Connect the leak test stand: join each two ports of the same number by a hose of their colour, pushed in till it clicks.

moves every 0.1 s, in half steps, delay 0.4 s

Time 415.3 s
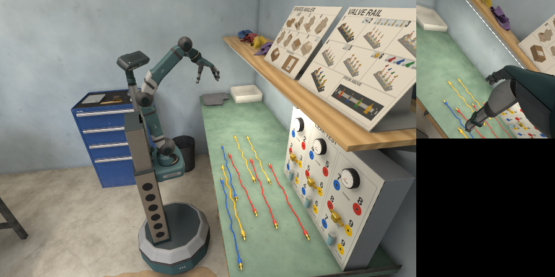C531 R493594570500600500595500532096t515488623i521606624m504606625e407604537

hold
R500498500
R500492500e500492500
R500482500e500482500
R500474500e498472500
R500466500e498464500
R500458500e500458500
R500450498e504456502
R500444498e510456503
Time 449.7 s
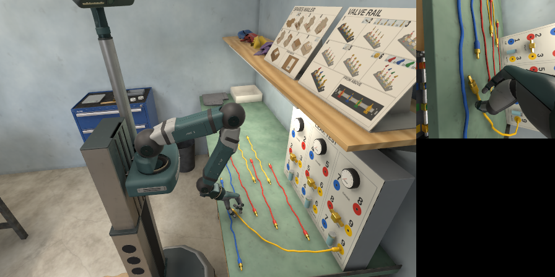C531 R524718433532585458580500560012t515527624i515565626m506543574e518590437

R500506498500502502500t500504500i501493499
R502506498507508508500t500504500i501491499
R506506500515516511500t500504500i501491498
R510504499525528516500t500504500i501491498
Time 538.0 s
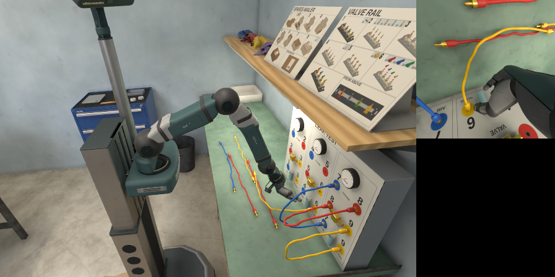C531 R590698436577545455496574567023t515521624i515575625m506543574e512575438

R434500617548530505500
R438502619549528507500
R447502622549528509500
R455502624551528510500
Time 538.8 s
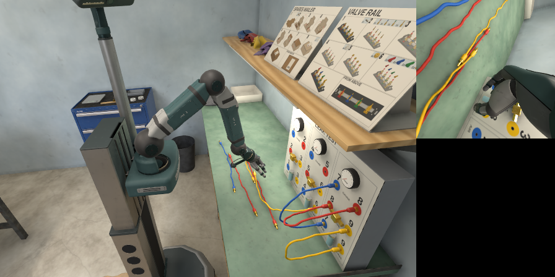C531 R562695482555575465532520593022t515521624i515573625m506543574e501564460

R485504631552528522500
R483504630552528524500
R481504628550528526500
R477504626550526526500
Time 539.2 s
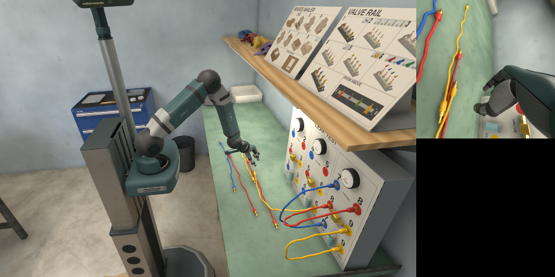C531 R558695505543589482548495588022t515521624i515573625m506543574e497567471

R473506626550526528500
R469506625550526532500
R467506623551524534500
R465508621549524537500
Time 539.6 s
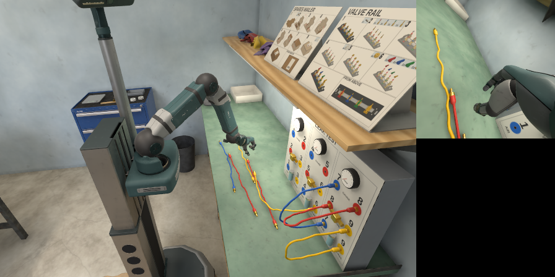C531 R554696532526596508567476570022t515521624i515573625m506543574e495573481

R463512621549524539500
R463516621549522539500
R462526615547522541500
R466538607543520539500
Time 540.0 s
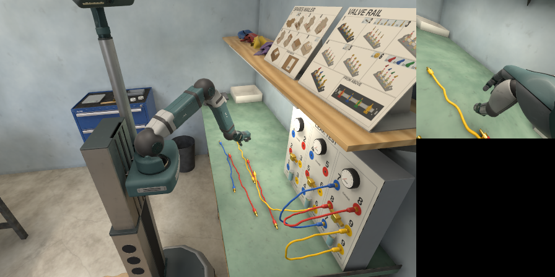C531 R547697562506590542586473544022t515521624i515573625m506543574e491581490

R474550582534516534500
R482556555524512524500
R490548529513506513500
R499534510
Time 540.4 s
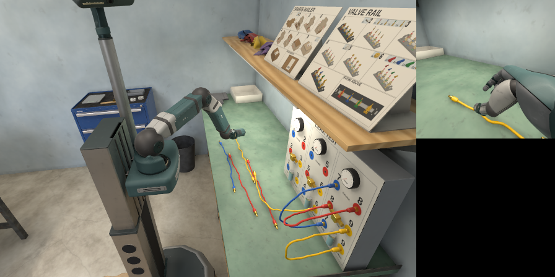C531 R540699584493574567596486525022t515521624i515573625m506543574e487594500

R502518500
R502508498
hold
hold
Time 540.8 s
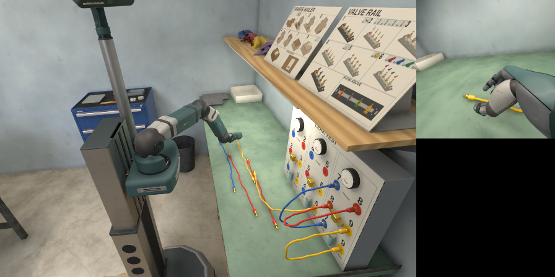C531 R535709598487559580599501516022t515521624i515573625m506543574e484611505

R505506512t501505500i500495500
R512510523
R517520537500498500500t500505500i500495500
R521528543t500504500i500495500
R517540537t500504500i500495500
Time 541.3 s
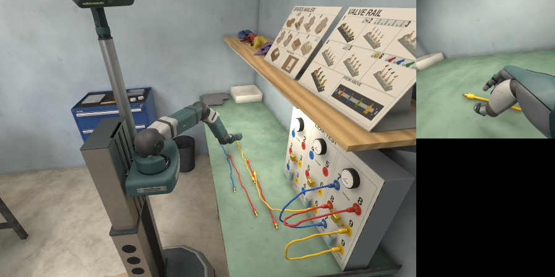C531 R535710598487559580599500516022t515521624i515573625m506543574e484613505

R512546521t500504500
R507540508t500504499i500495499
R504526500t501514496i502486495m500500497
R502514500t500503499i500496499m500500499
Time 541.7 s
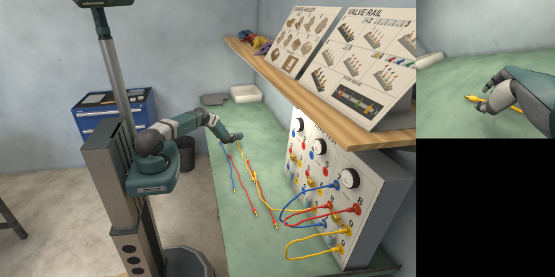C531 R538714605486559580599500517014t515526624i515567626m506543574e483624504

Rt500509498i501491498m500500498
Rt501508498i501493498m500500497
Rt500503499i500497499
Rt500498501i500501501m500500497
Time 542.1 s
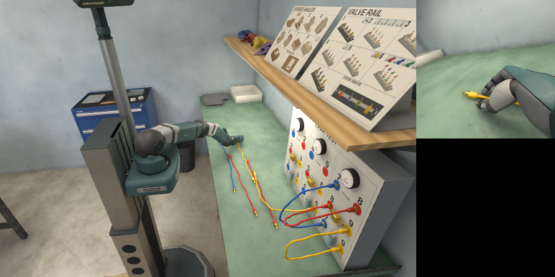C531 R539721608486559580599500517003t516533623i516559624m506543574e481638502

Rm500500497
Ri500501501
R500502500t499500500i499500500
Rt499501500i500499500
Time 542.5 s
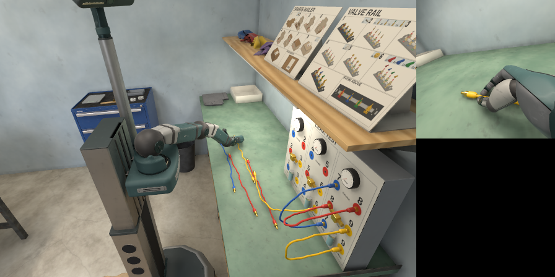C531 R539721608486559580599500517000t516537622i516555624m506544570e481639502

Rt500505499i501495499
Rt500510497i501490496m500500499
Rt500513496i502488495m500501498
Rm500500497
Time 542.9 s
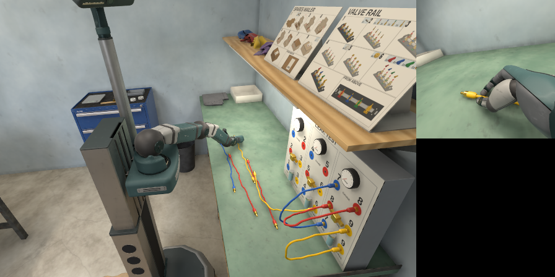C531 R539721608486559580599500517000t516536623i516556625m506544568e481639502

Rm500500497
Rm500501497
hold
hold
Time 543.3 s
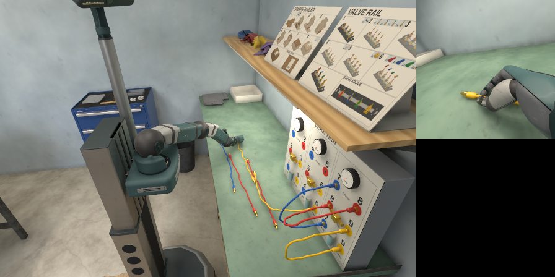C531 R539721608486559580599500517000t516537623i516555624m506544567e481639502

R500498500
R498492502
R488482505500498500500
R474476508500496500500t501512496i502488495
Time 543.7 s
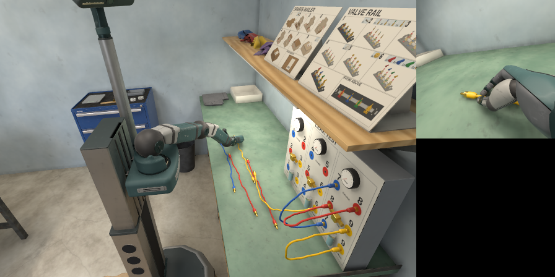C531 R539721608486559580599500517000t516537623i516555624m506545563e481639502

R458482507500494500500t501513496i503487495
R446498504500492500500t501513495
R448514500t501514495i502485494
R456522497500494500500t500515495i501484494
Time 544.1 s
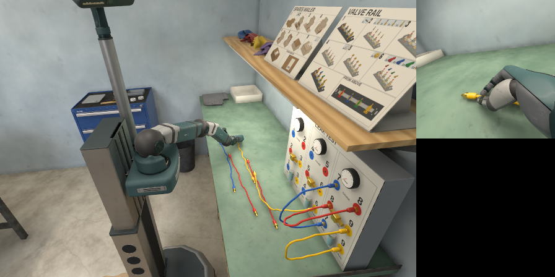C531 R539720608486559580599500517000t516538623i516555624m506545563e481635503

R472520498t501516494i502484493
R482516499t501517494i503483493
R490510501t501518493i503482492
Rt501519493i503481492
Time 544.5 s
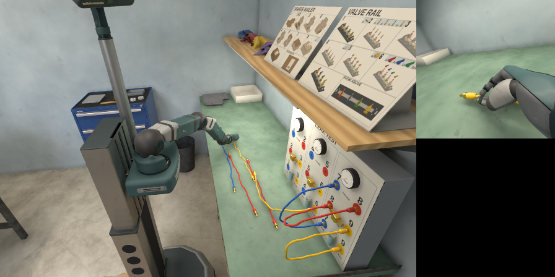C531 R529718609483559579598500521000t517538623i518555625m506545563e479628506

R498504500500500500500t502519492
R500502500t502520492i504480491
Rt502521491i504479490
Rt502522491i504478490
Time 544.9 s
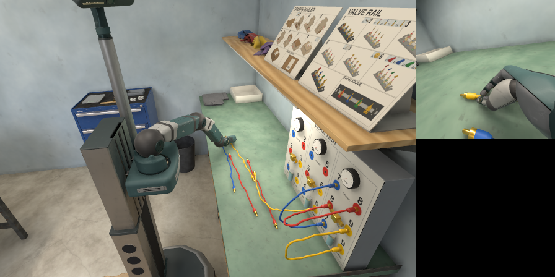C531 R525721609481559579597500523000t516538624i516555625m506545563e478629507

hold
Rt501518493i503483492m500499501
Rt499505497i500496497m500500502
Rt498493500i497509500m500500508
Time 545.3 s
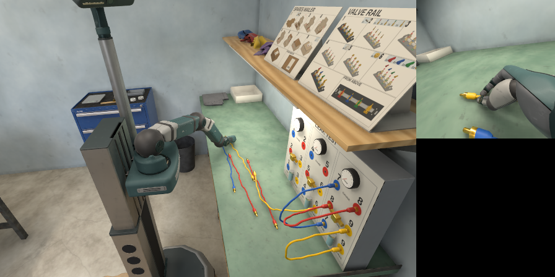C531 R525721609481559579597500523000t516538624i516555625m506545563e478629507

Rt498489501i496513501m500499510
Rt499488501i497513501m500497506
Rt500494501i499506501m500499504
Ri499501500
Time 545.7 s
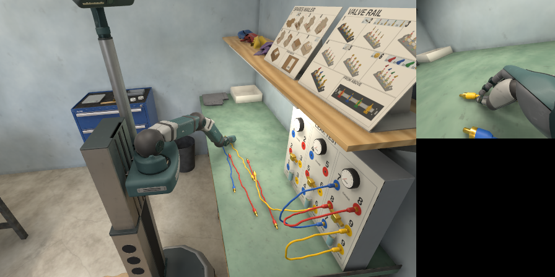C531 R525721609481559579597500523000t517538624i520553625m506545563e478629507

hold
hold
hold
R500496500
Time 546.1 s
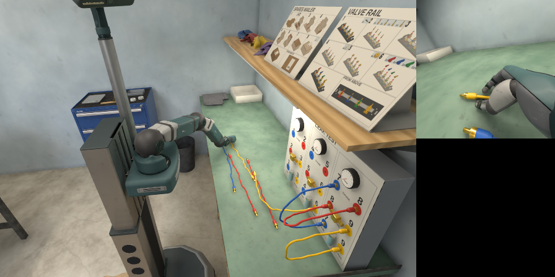C531 R525721609481559579597500523012t515527624i515567625m506543573e478629507

R500484500t499500500
R500460500
R500440500t500501500
R500436500
R500450500
R500472500
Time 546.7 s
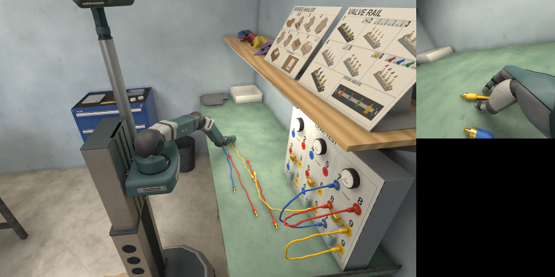C531 R525720609481559579597500523013t515527625i515567625m506543574e478627507

R500490500
R498500500
hold
hold
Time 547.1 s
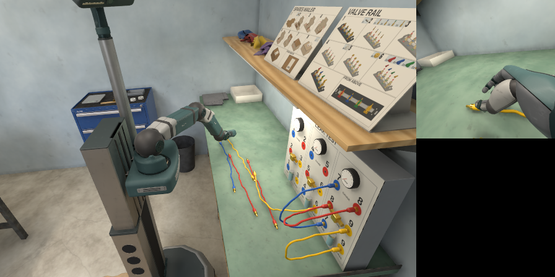C531 R525708609481559579597500523012t515528625i515567625m506543574e478614508

hold
R502484500494498498500t500492500i500508500
R504468498488496495500t500490500i500509500
R511474489479494493500
R517498481475492494500
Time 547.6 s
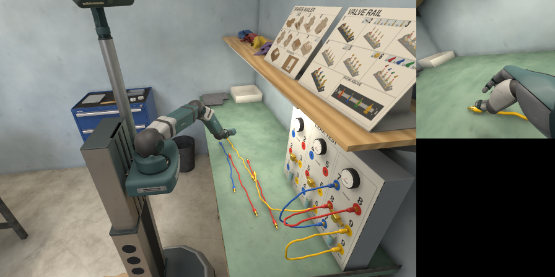C531 R525706609481559579597500523012t515528625i515567625m506543574e478613508

R515524485477492494500
R508540493482492495500
R502540498486494497500
R502526500492496497500
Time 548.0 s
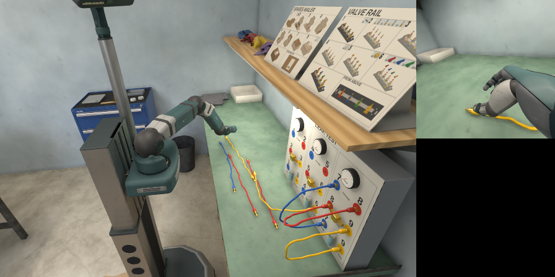C531 R526702607481567571596500527025t515519625i515575625m506543574e479607507

R502512500496498498500
hold
hold
R496508504504500500500t500508500i500494500
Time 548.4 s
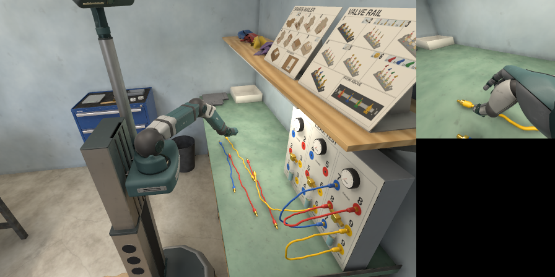C531 R527709605479575562595500531026t515518625i515575625m506543574e480610507

R491514513506502502500t500512500i500488500
R485528517508502503500t500505499i500497499
R485536519508502503500t501515497i502486497m500500498
R489544513506502502500t500503499i500496499m500500501
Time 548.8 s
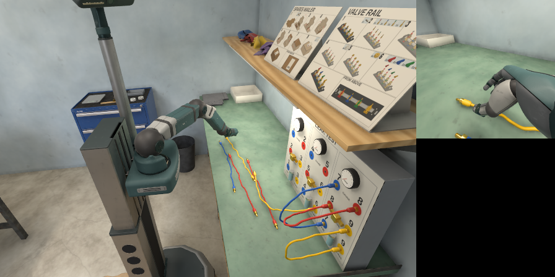C531 R527710605479577561595500532026t515518625i515575625m506543574e480611507

R494542506t501514496i502485496m500500499
R498532502502500500500t500497501i499502501m500500501
R500520500t500505499i500496499m500500499
R500510500t499494503i498506503m500500501
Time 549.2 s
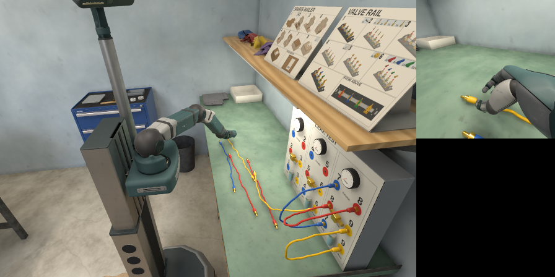C531 R525715609478573565595500531007t515532623i516563624m506543573e478618508

Rt501507499i501494499m500500499
Rt502517494i503483494m500500497
Rt499495501i499503501m500500501
R502502500t499491502i499508502
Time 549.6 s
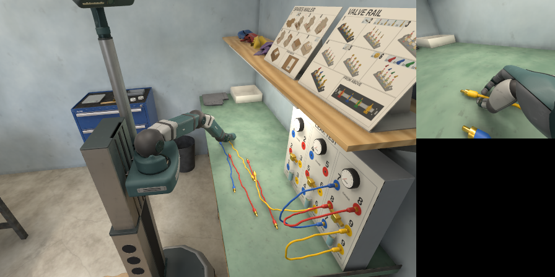C531 R524721610478572566595500531000t516535623i516559623m507543573e478626507

Rt498490502i498509502
Rt498492501i499505501
Rt499503501i500497501
Rt499506500i500495500
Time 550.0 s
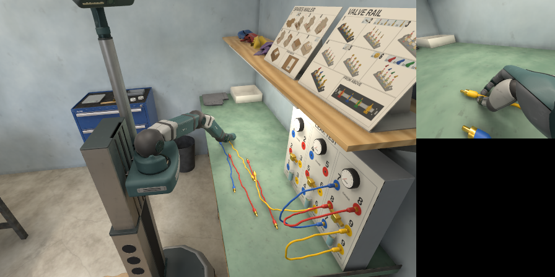C531 R524721610478572566595500531000t516536623i516558624m507543573e477626507

Ri501493500
Rt499508499i501492499
Ri501493500
Rt499506499i501494499
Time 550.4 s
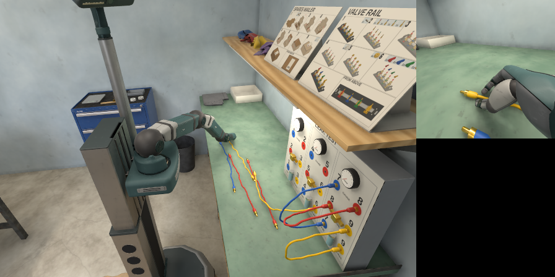C531 R524721610479572566595500531007t516531625i515562626m507543574e478626507

Rt499507499i501493498
Ri501492498
Rt500510497i502490497
Rt501523491i504478490m500500497
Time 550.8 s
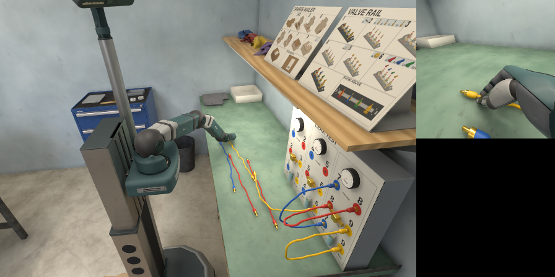C531 R524721610479572566595500531000t516536625i516555626m507543574e478626507

R500506500t503534484i507466482
Rt503536482i507463479m500500497
Ri507463479m500500497
Rm500500497
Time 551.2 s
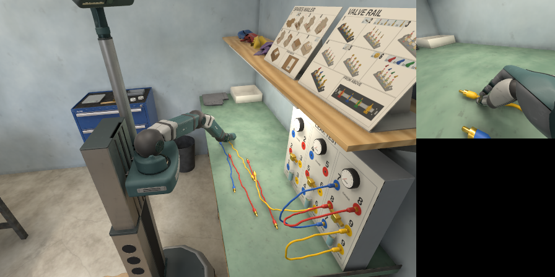C531 R524721610479572566595500531000t516536625i517553626m507543574e478626507

Rm500500497
Rm500500497
Rm500500497
R498498500m500500497
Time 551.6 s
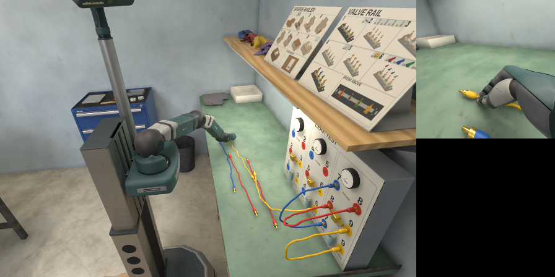C531 R524721610479572566595500531000t516537625i517553626m507543570e478626507

R494492500m500500497
R484480503500498500500t503533484i507466482
R470476504500496500500t501526489i505473487m500501498
R454486497500494500500t500519493i503480492m500501498
R445504492500494500500
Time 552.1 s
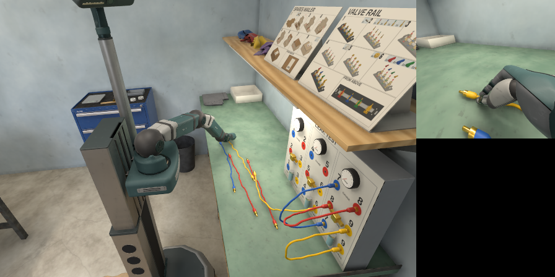C531 R524720610478572566595500531000t516537625i517553626m507543565e478626507

R449516490500494500500t500519493i503480492m500501499
R461522491500496500500
R475520494500496500500
R486516495
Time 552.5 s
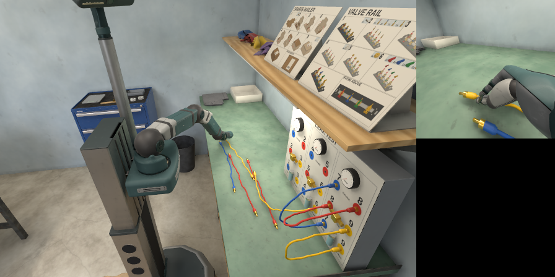C531 R517717609476572565594500534000t517537625i518553626m507544563e476619509

hold
hold
R498504500t501521492i504479491m500500501
Rt501519493i504480492
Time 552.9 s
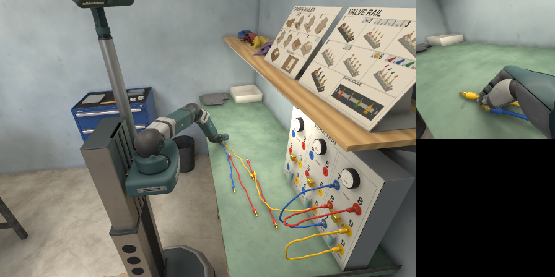C531 R510720608475572565593500537000t516537625i516553626m507545562e474617510

Rt501521492i504478491
Rt501524490i505475489
Rt502527489i506472487
Rt501523490i504476489m500500501
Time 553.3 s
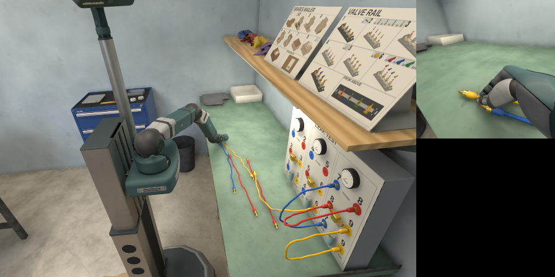C531 R510721608474572565593500537000t516537625i516554626m507545562e473618511

Rt500510496i502492496m500499505
Rt499495499i499508499m500501507
Rt498491499i498512499m500499509
Rt498488500i498512499m500499507
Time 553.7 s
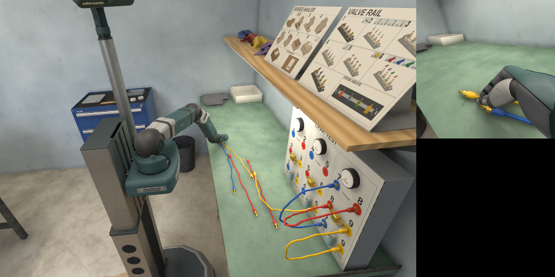C531 R510721608474572565593500537000t516537625i516553626m507545563e473618511

Rt498489500i499508500
Rt498492500i499504500
hold
hold
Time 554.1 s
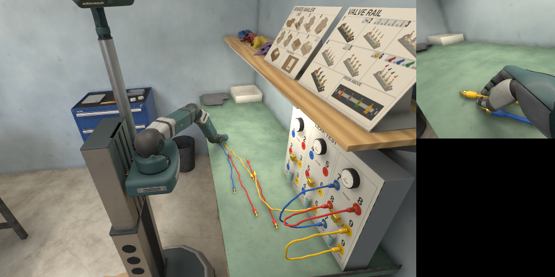C531 R509721608474572565593500537005t516533624i516562625m507544572e473618511

Rt500508499i501494499m500500499
R500496500t502520495i503483495m500500497
R500486500t503531490i505473490
R502462500t503526490i504478490m500500497
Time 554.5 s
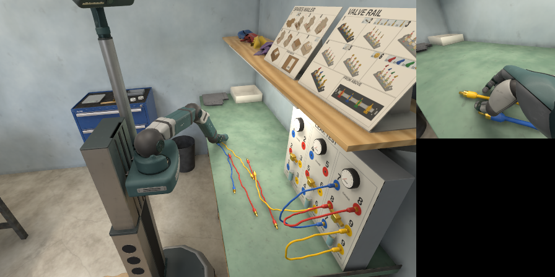C531 R509721608474572565593500537015t515525624i515567625m507544574e473618511

R500442500t499486504i497514504m499500503
R500436500
R500448500t499486504i497513504m500500503
R500468500
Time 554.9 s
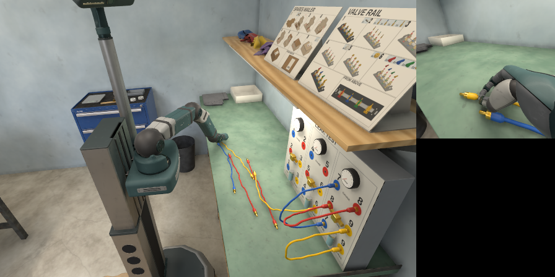C531 R509719608474572565593500537000t517542620i520551621m507544571e473616511

hold
hold
hold
R500498498i500501500
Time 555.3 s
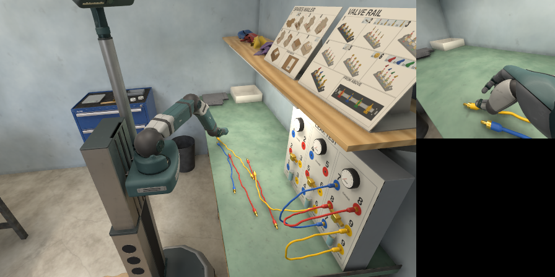C531 R510707608475572565593500537011t515529624i516565625m506544574e473605510

R503476492t500494500i500507500
R509452479500502500500
R522444444496504498500
R533452407492506495500
R544470383488506495500t500499500
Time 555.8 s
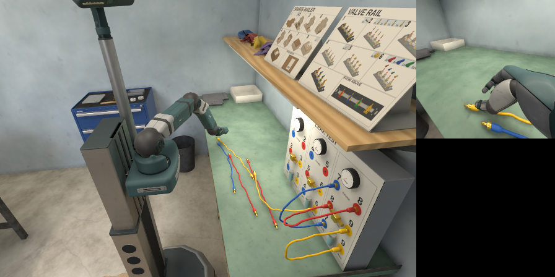C531 R510706607474572565593500537012t515527624i515566625m506544574e473603510

R545490374488508495500
R547502374488510495500
R549506372488510495500
R549508372486510495500
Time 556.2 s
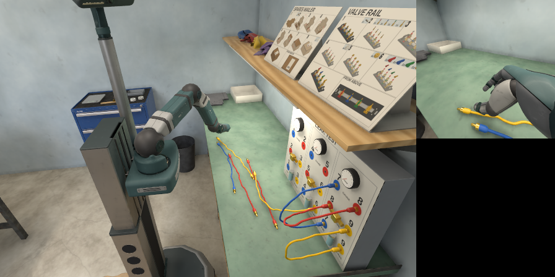C531 R514696597478574563594499534021t515522624i515572625m506544574e475589506

R549508372486512497500
R549506370486514497500
R549506370486514497500
R551506370486514497500
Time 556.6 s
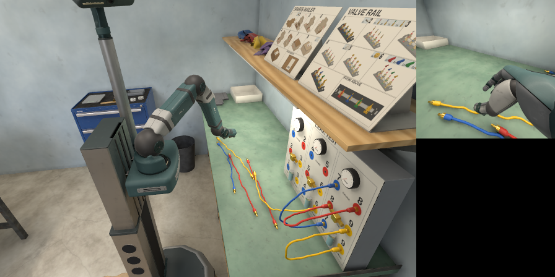C531 R522694574484579559596498529022t515521624i515572625m506544574e481578497

R551508370486516499500
R551508372488516499500
R551510372488518501500
R551518376488518501500
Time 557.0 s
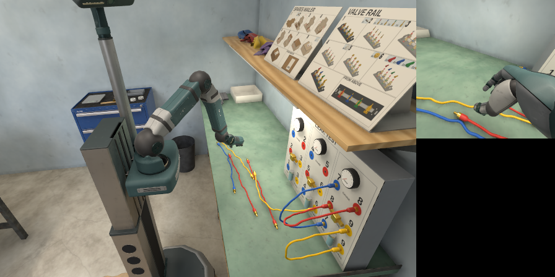C531 R533695545491585551598498519022t515521624i515572625m506544574e488571487

R548532382488516501500
R538548409490512501500
R526556440492508501500
R514552467
